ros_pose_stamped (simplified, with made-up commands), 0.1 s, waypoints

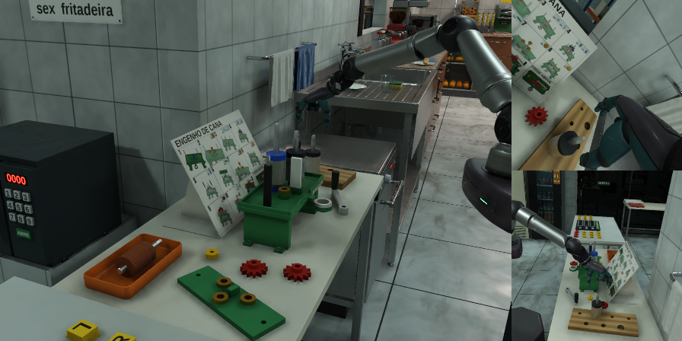R 484 -585 962, 4 -18 -98, 93 -34 10, 81, tips 15 -1 124, 24 95 125, 6 95 126, -10 40 66, -22 39 59. Base. Camera 612 1075 1380, 4 -94 -34, -100 -5 1
pose: {position: {x: 0.4841, y: -0.5853, z: 0.9622}, orientation: {x: 0.818, y: 0.567, z: -0.038, w: 0.086}}
gripper: {position: 0.0810}
thumb: {thumb_x: 0.0149, thumb_y: -0.0012, thumb_z: 0.1242}
index: {index_x: 0.0237, index_y: 0.0948, index_z: 0.1254}
middle: {middle_x: 0.0064, middle_y: 0.0949, middle_z: 0.1256}
ring: {ring_x: -0.0097, ring_y: 0.0403, ring_z: 0.0660}
little: {little_x: -0.0216, little_y: 0.0391, little_z: 0.0594}
base: {forward: 0.0000, left: 0.0000, turn_left: 0.000}

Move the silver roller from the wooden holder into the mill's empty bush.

pose: {position: {x: 0.4733, y: -0.5916, z: 0.9471}, orientation: {x: 0.817, y: 0.570, z: -0.034, w: 0.081}}
thumb: {thumb_x: 0.0150, thumb_y: -0.0012, thumb_z: 0.1242}
index: {index_x: 0.0237, index_y: 0.0950, index_z: 0.1254}
middle: {middle_x: 0.0063, middle_y: 0.0951, middle_z: 0.1256}
ring: {ring_x: -0.0099, ring_y: 0.0401, ring_z: 0.0655}
little: {little_x: -0.0211, little_y: 0.0391, little_z: 0.0600}
base: {forward: -0.0001, left: 0.0000, turn_left: 0.000}
